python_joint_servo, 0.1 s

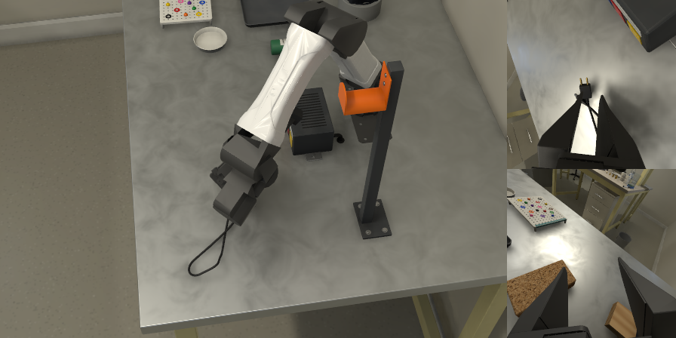R joints -62 -2 143 48 21 48, 289 -370 119, 80 48 -35, 60 -63 50, 75. L joints -44 32 95 74 56 -12, 318 429 39, 18 -60 -78, -57 58 -58, 25. Camera 419 1267 1118, -7 -60 -80, -99 15 -2
right.servo_j([-1.090, -0.027, 2.487, 0.842, 0.362, 0.840])
right.gripper.move(0.075)
left.servo_j([-0.772, 0.558, 1.654, 1.288, 0.980, -0.202])
left.gripper.move(0.025)

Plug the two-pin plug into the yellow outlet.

left.servo_j([-0.772, 0.586, 1.646, 1.288, 0.972, -0.087])
left.gripper.move(0.029)
